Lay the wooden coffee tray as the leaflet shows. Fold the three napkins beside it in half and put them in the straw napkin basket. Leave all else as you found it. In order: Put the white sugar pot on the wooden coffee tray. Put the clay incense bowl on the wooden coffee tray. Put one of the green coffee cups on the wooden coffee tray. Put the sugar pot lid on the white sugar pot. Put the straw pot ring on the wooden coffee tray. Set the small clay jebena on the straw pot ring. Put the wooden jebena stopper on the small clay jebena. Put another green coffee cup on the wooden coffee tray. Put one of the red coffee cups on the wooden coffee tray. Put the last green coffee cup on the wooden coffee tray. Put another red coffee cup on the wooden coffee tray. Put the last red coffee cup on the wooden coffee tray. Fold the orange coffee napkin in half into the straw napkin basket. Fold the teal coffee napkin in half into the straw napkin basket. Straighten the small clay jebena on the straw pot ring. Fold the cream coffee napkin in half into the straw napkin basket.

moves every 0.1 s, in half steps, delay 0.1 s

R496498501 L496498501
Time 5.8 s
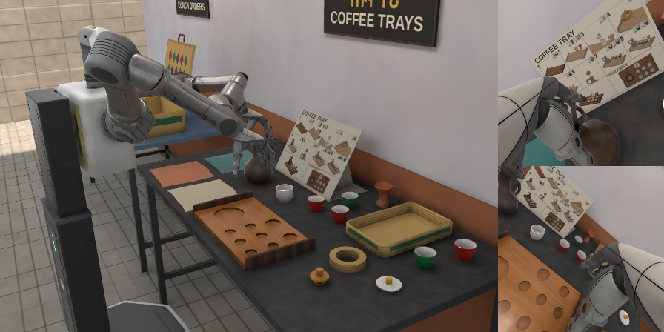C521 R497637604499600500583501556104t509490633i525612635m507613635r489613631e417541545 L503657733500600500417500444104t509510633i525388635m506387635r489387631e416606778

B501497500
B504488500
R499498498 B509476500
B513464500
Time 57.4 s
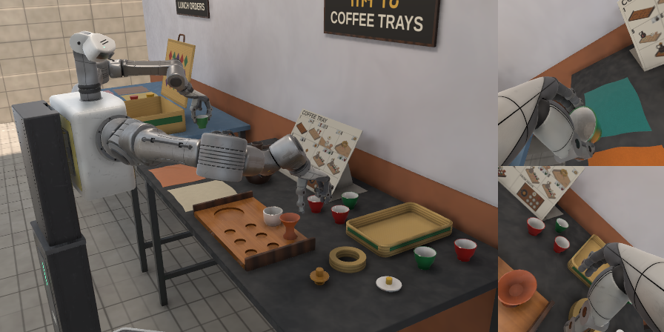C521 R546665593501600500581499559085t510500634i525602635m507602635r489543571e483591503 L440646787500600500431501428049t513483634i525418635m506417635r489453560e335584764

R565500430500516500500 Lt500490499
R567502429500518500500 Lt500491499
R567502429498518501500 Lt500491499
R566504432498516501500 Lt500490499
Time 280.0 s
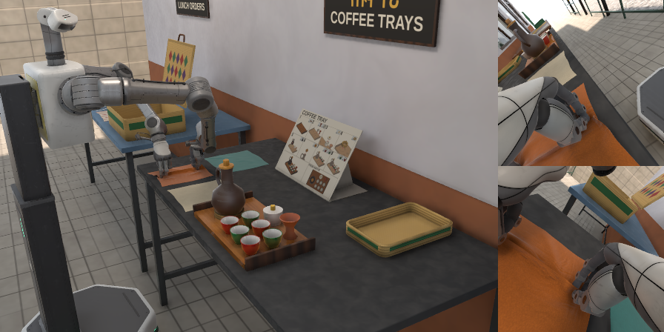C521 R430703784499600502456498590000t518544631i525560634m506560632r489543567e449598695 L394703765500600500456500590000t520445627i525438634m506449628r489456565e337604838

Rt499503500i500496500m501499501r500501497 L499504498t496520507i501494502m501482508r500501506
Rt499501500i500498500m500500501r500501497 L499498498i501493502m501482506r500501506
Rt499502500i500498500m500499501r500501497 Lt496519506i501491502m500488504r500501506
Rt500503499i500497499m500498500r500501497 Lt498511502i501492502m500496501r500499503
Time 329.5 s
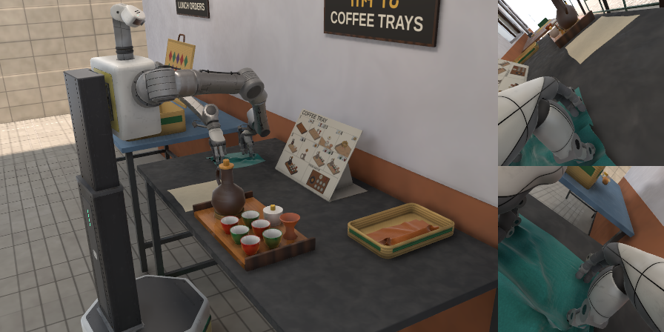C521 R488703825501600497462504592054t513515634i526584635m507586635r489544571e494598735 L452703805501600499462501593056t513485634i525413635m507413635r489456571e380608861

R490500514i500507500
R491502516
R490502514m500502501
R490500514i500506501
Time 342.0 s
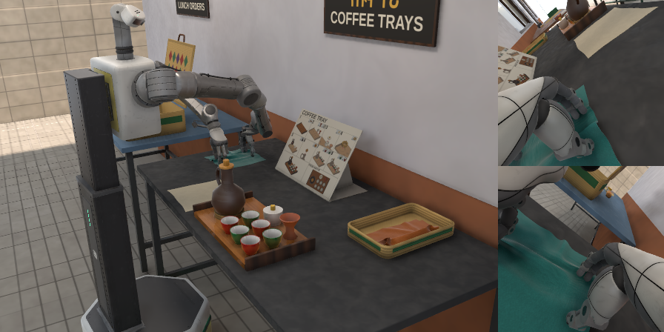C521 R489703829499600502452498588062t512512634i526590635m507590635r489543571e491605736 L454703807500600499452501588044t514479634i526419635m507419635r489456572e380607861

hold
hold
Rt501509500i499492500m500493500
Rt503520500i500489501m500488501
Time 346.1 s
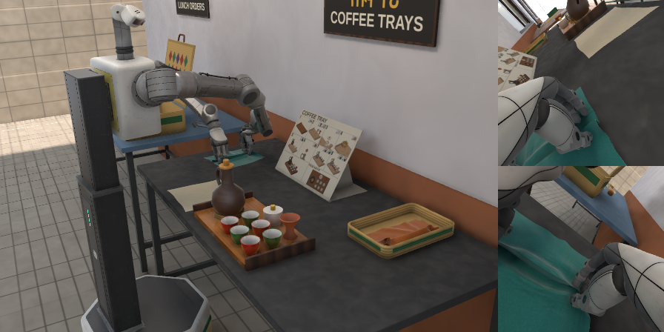C521 R489703830500600500452500588009t516538634i525564636m507561635r489543571e490605737 L455702807501600500452501588024t516466634i526423637m507429637r489456572e380606861

hold
hold
hold
Li499506499
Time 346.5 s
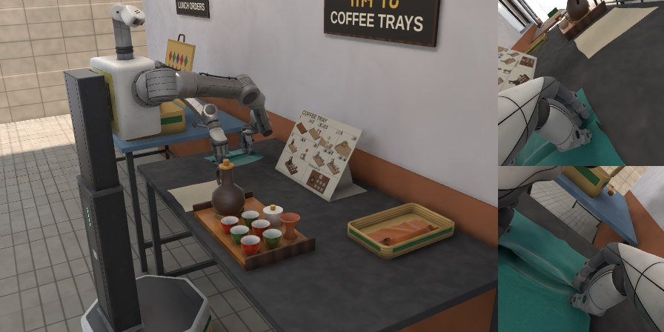C521 R488703830500600500452500588008t516538634i525563636m507561635r489543571e490605737 L454703806501600500452501588015t516464634i526430637m507436636r489456572e380606861

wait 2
Rt500503500i500495499m500497500 L496504501t500497500i500504499m500504500
Rt501504500i500493499m500495500 L496502501t501496500m500506500
Rt501504500 Lt501496500
Rt501505500i500494500m500495500 L498502501t501496500m500506499
Rt501505500i500494500m500495500 Lt501496500m500506499
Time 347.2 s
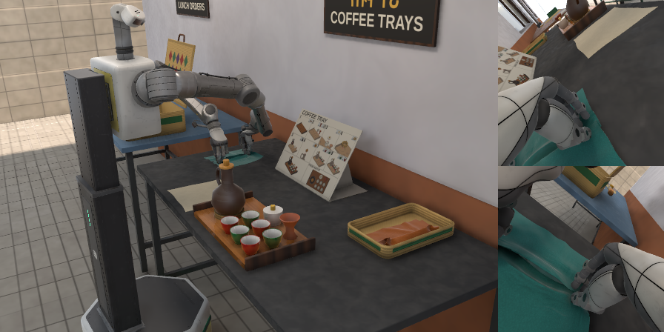C521 R488703830500600500452500588002t517540635i526560636m507558636r489543571e490605737 L454703807500600500452500588008t517461634i526431636m507441636r489456572e380606861

Rt501506500i499493499m500494500 Lt501496500m500506500
Rt501507499i499493498m500494499 Lt501496500m500505500
Rt501506499i499496499m500497499 Lt501496500
Rt501512496i499495498m499494496r500500499 Lt501495500
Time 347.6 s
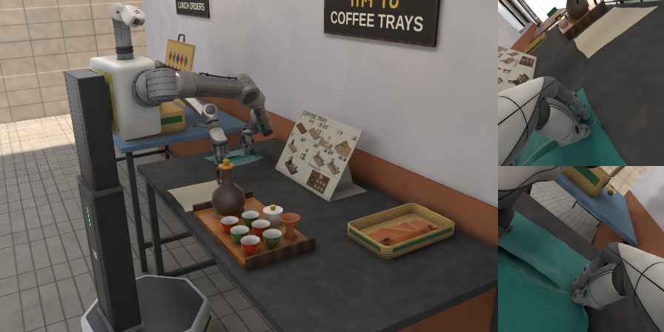C521 R489703830500600500452500588000t517542636i526554636m507555637r489543571e490604737 L454703807500600500452500588002t517458635i526432636m507447636r489456572e380606861

Rt502518493i498493497m499491495r500500497 Lt501494500
Rt503522491i497491496m499489494 Lt501493500i500501500
Rt502521492r500500497 Lt501491497i499505499m499506497r500500499
Rt502520493r500500497 Lt502484494i499509498m499509496r500500497
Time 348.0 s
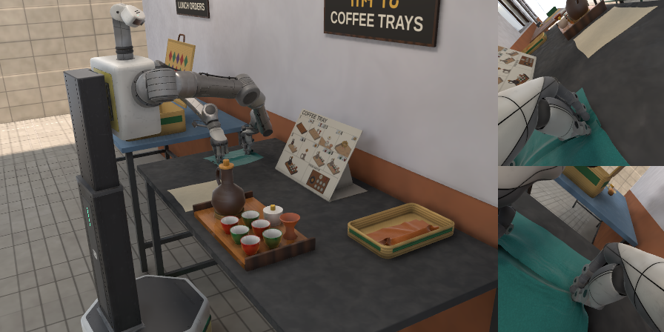C521 R489703830500600500452500588000t517544635i526551635m507555636r489543569e490604737 L454702807500600500452500588000t517456636i526434636m507446637r489456572e380606861

Rt502520493r500500497 Lt502479491i499510497m499511494
R499498496t502520493r500500497 L497500497t502482493r500500497
R499494496t502520492r500501497 L497494497t501485494r500500497
R499488496t502519493r500501497 L499490498t501485494r500500497
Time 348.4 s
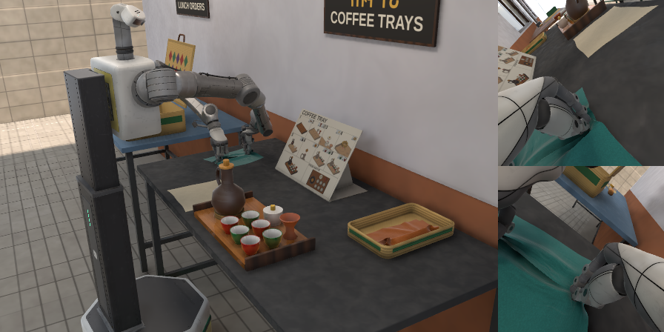C521 R489703830500600500452500588000t517545635i526552635m507555636r489543565e490604737 L454703807500600500452500588000t519450634i526440635m508451634r489456569e380606861

R499482496t502519493r500501497e502500499 L499484498t501485494r500500497
R499478496t502519493e503498497 L499478496t501485494r500500497
R498478494t502519493r500501498e504496499 L499476496t501485494r500499497
R499476496t502519493 L499476496t501485494r500499497
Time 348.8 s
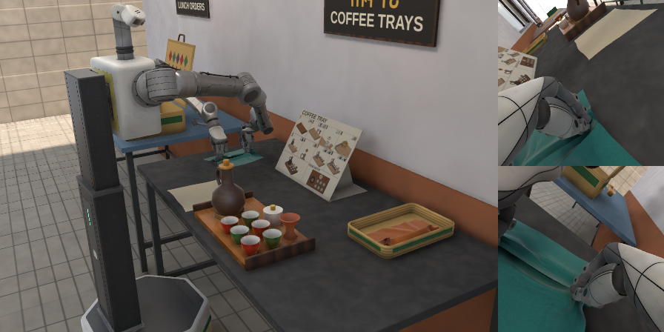C521 R489700830500600500452500588000t518545635i526552635m507555636r489544562e491602737 L454700807500600500452500588000t519449634i526440635m508451634r489456565e380604862

R499476496t502519493r500502499 L499476498t501486494r500499497
R499476498t502519493 L499478498t500494497i499502499m499499499r500499498
R499480496t502519493 L501480497t500494497r500499500
R499484496t502519493 L501484497t500495497m499499499r500498499
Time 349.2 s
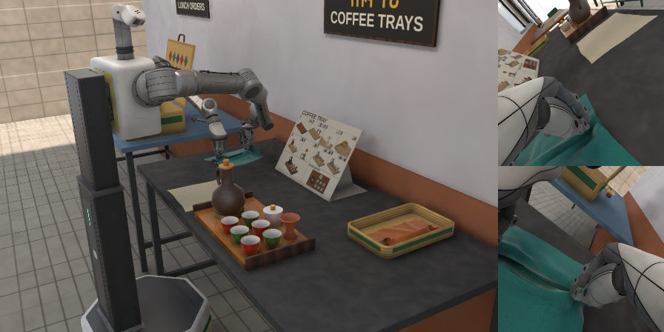C521 R489695830500600500452500588000t518545635i526552635m507555636r489546560e493598736 L454695807500600500452500588000t519449634i526439635m507451634r489455561e380600863

R501488496t502519493 L499488498t500501500i499500500m499497501
R501492496t502519493 Lt500501500r500500501
Rt502519493 L499496496m499497502r500501503
Rt502519493 Li500501500r500502503
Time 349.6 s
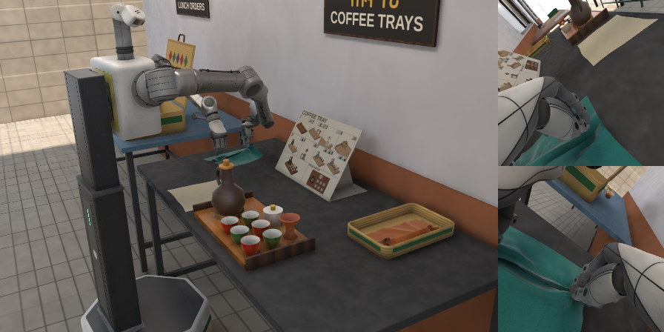C521 R489693829500600500452500588000t518545635i526552635m508555636r489547560e493596736 L454693807500600500452500588000t519449633i525438635m506449633r489453561e379599863

Rt502519493 Lr500501503
Rt502519493 Lm500497501
Rt502519493 L499500498t499505501i500499500m500494502r500500502
Rt502519493 L498500501t497518502i501490501m500481503r500501503
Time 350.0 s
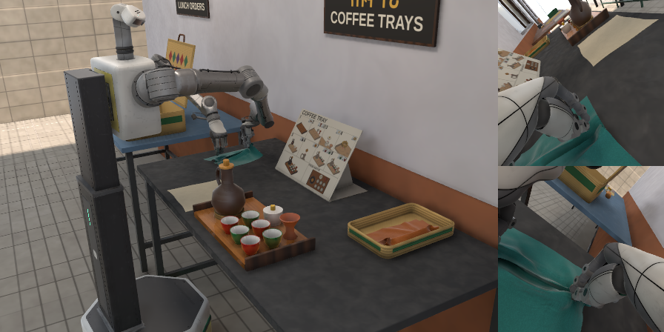C521 R489693829500600500452500588000t518545635i526552635m508555636r489547560e493596736 L454693807500600500452500588000t519449633i525437635m505449634r489455565e379598863

Rt502519493 L497502503498500501500t495530501i501483500m500472503r500501505
Rt502519493 L496504506497500499500t495529500i500480500m501473500r500501505
Rt502519493 L494506508497498497500m501483499
Rt502519493 L495506510497498497500r500500502
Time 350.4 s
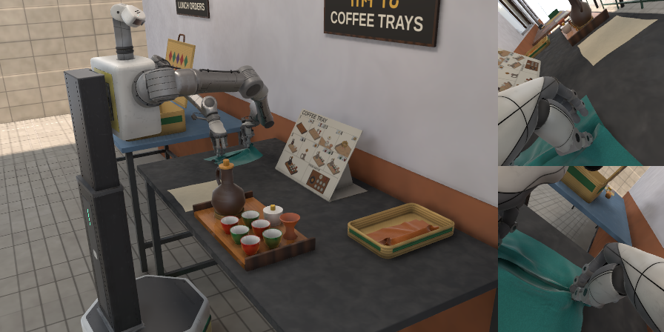C521 R489693829500600500452500588000t518545635i526552635m508555636r489547560e493596736 L454694808500600499452501588036t514475634i526422636m506423637r489456569e378600863

Rt502519493 L495506510497500499500m501498499
Rt502519493 L496506508496500499500
Rt502519493 L496508508495498497500
Rt502519493 L497508509
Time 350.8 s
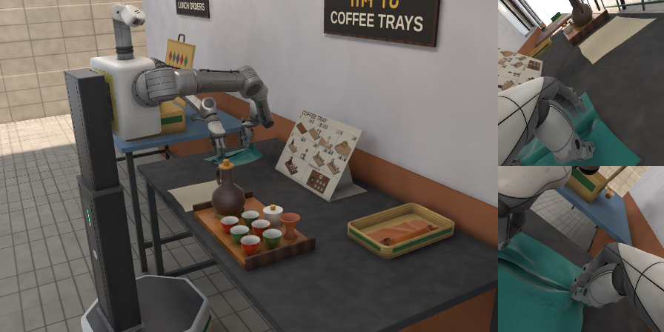C521 R489693830500600500452500588000t518545635i526552635m508555636r489547560e493596736 L453695810502600496452504588052t513483634i526415636m507416635r489456571e375603863

Rt502519493 L496508508497500499500
Rt502519493 L497508505497500499500
Rt502519493 L497512503
Rt502519493 L498514501499500498500
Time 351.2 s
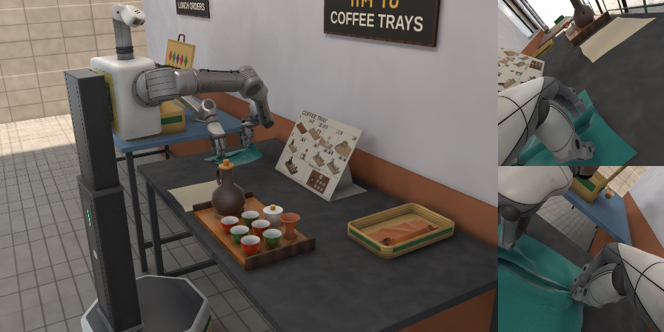C521 R489693829500600500452500588000t518545635i526552635m508555636r489547560e493596736 L452697812503600494451507587052t513483634i526415636m507416635r489456571e372606863

Rt502519493 L499512498
Rt502519493 L499508496
Rt502519493 L499506498
Rt502519493 L499504498
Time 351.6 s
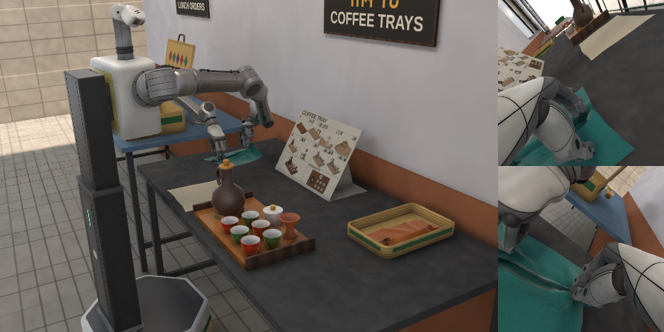C521 R489693830500600500452500588000t518545635i526552635m508555636r489547560e493596736 L452700813504600493452508587052t513483634i526415636m507416635r489456571e371609863

Rt502519493 L499502498
Rt502519493
Rt502519493
Rt502519493
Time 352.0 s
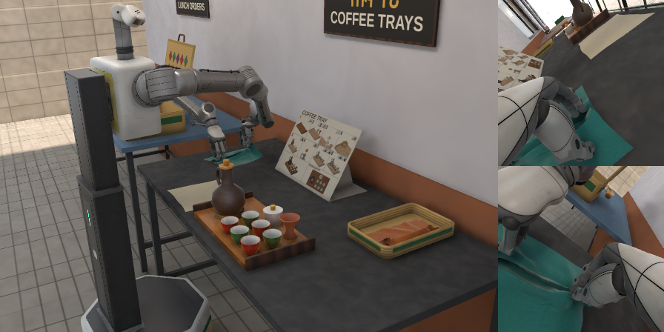C521 R489693829500600500452500588000t518545635i526552635m508555636r489547560e493596736 L452701813504600493451508587052t513483634i526415636m507416635r489456571e371609862

Rt502519493
Rt502519493
Rt502519493 L499500498
Rt502519493 L499502496500498500500
Rt502519493
Rt502519493 L499500496
Rt502519493 L499500498
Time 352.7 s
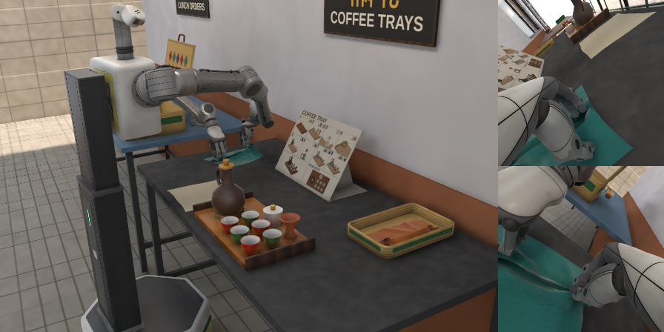C521 R489693830500600500452500588000t518545635i526552635m508555636r489547560e493596736 L452702813504600493451508587052t513483634i526415636m507416635r489456571e371610862

Rt502519493 L500500500
Rt502519493 L499500503
Rt502519493 L496498506
Rt502519493 L494498508
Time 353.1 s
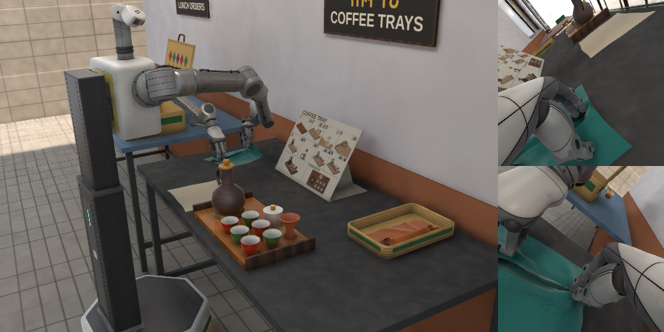C521 R489693829500600500452500588000t518545635i526552635m508555636r489547560e493596736 L452702813504600493451508587052t513483634i526415636m507416635r489456571e371610862

Rt502519493 L493500511
Rt502519493 L494502513
Rt502519493 L494502513
Rt502519493 L492504515
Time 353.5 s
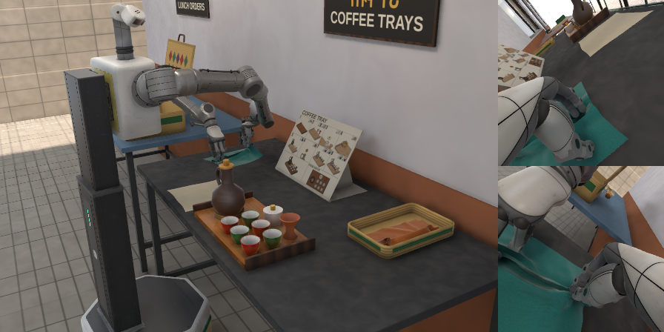C521 R489693829500600500452500588000t518545635i526552635m508555636r489547560e493596736 L451702816504600493451508587050t513481633i526415636m507415635r489456571e369610863

Rt502519493 L491502518t499503501
Rt502519493 L491502518t499506501
R497498499t502519493 L493504517t499507501
Rt502519493 L492504515t498509501
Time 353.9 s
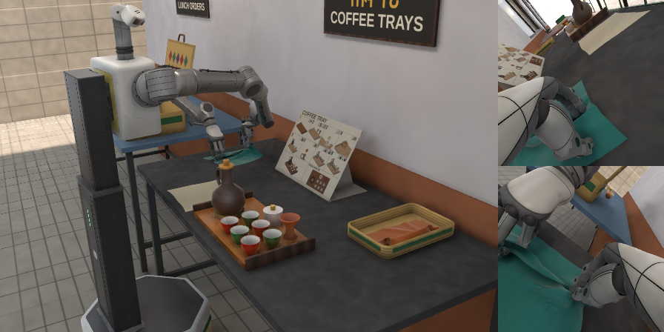C521 R489693829500600500452500588000t518545635i526552635m508555636r489547560e493596736 L450702820504600493451508587046t514477633i526415636m507415635r489456571e367610863

Rt502519493 L492502513t498510501
Rt502519493 L493504511t498512501
Rt502519493 L496504508t498511501
Rt502519493 L497504503t498512501m499500501
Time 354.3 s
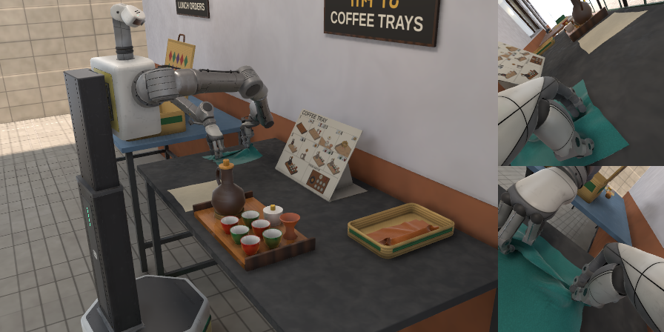C521 R489693830500600500452500588000t518545635i526552635m508555636r489547560e493596736 L449702822504600493451508587048t514479634i526415636m507415635r489456571e366610863

Rt502519493 Lt498512501
Rt502519493 Lt498512501
Rt502519493 Lt498512500m500501500
Rt502519493 Lt498513500m501500499
Rt502519493 L498498501t497516499i500496500m501496499
Rt502519493 L497492499t497516499
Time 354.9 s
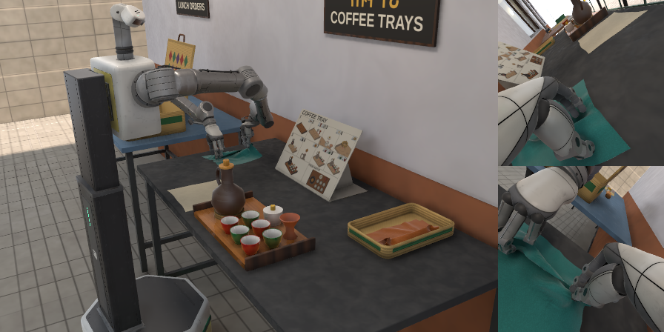C521 R489693829500600500452500588000t518545635i526552635m508555636r489547560e493596736 L449702822504600493451508587051t513482634i526415636m506415636r489456571e366610863

Rt502519493 L503486489502502499500t498511499m500497500
Rt502519493 L508484478504502501500t500496500i500504500m500503500
Rt502519493 L509488472505502503500t501484500i500508499m500507499r500500497
Rt502519493 L511494469505502503500t500498500i500499500m500499500r500501500
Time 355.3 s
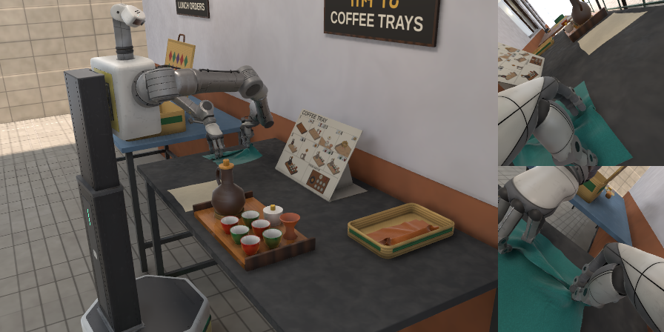C521 R488693830500600500452500588000t518545635i526552635m508555636r489547560e493596736 L449700821504600495451506587069t511497634i526412636m507412635r489456571e367608864

Rt502519493 L511496469505502503500t500501500r500500501
Rt502519493 L511496471505500503500t500501500
Rt502519493 L509496476505500503500t500495500i499500500m500501500
Rt502519493 L506496481t501488500i500505500m500505500r500500498
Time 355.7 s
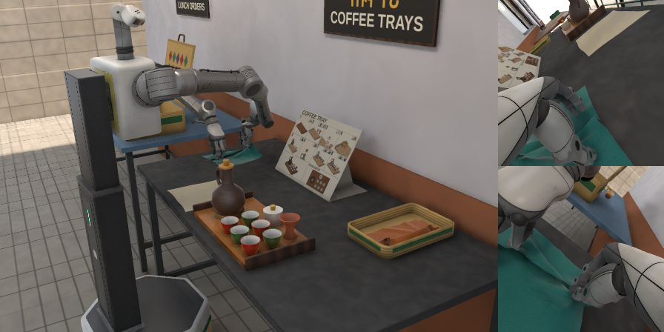C521 R489693830500600500452500588000t518545635i526552635m508555636r489547560e493596736 L451700816501600498452502588064t512492634i526412636m507411635r489456571e373605863

Rt502519493 L503496489501502502500t500498500i500499500m499500500r500500499
Rt502519493 L500498494i501498500m500498500
Rt502519493 Li500497500r500500501
Rt502519493 Lt500501500
